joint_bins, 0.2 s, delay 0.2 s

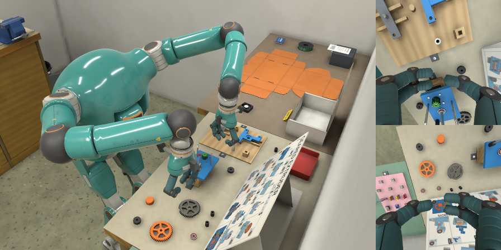R joints 126 64 -81 80 109 -99 -45, 560 -208 1053, -1 0 -100, 0 100 0, 18, tips 0 -18 129, 12 17 130, -12 17 130. L joints 129 64 -98 106 -72 76 48, 488 140 940, 1 -1 -100, 96 -28 1, 18, tips 0 18 129, 12 -17 130, -12 -17 131. Torso joints 410. Base. Camera 937 -683 1783, -46 62 -64, 80 61 1

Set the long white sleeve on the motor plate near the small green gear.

128 128 128 128 128 128 128 36 128 128 128 128 128 128 128 128 128 123 132 127 127 124 127 115 36 128 128 128 128 128 128 128 128 128 128 128 128 128
